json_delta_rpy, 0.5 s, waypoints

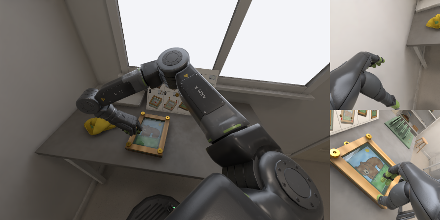R 436 -118 85, 0 0 -100, -58 -81 0, 31, tips 15 24 125, 23 70 126, 6 70 125, -10 41 66, -21 39 60. L 298 407 348, 0 0 -100, -100 0 0, 96, tips 15 12 123, 21 -106 124, 4 -106 125, -13 -107 122, -28 -104 102. Base. Head -36 40. Camera 109 -48 542, 55 -45 -71, -59 -81 6

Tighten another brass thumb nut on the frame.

{"right": {"position": {"x": 34.0, "y": -39.0, "z": 24.8}, "rotation": {"roll": -0.2, "pitch": 0.0, "yaw": 33.8}, "thumb": {"thumb_x": 0.0, "thumb_y": -0.7, "thumb_z": -0.4}, "index": {"index_x": 0.4, "index_y": 0.0, "index_z": 0.0}, "middle": {"middle_x": -0.1, "middle_y": 0.1, "middle_z": 0.2}, "ring": {"ring_x": 0.0, "ring_y": 0.0, "ring_z": -0.5}, "little": {"little_x": 0.3, "little_y": 0.0, "little_z": 0.2}}, "left": {"position": {"x": -0.2, "y": 0.0, "z": 0.1}, "rotation": {"roll": 0.1, "pitch": 0.0, "yaw": 0.0}}}
